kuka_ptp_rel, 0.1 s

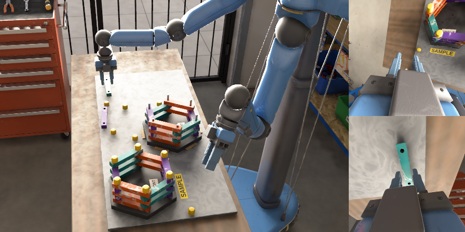R joints 5 49 42 0 -91 -97, 693 -267 927, -1 0 -100, 100 3 -1, 32. L joints 41 15 132 0 -114 -45, 425 516 1115, 41 36 -84, 1 -92 -39, 32. Torso joints 732. Base. Camera 743 1385 2020, -18 -76 -62, -98 19 4

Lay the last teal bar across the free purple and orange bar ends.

R: PTP_REL {A1 0.06, A2 0.50, A3 -2.13, A4 0.00, A5 1.63, A6 -0.05}
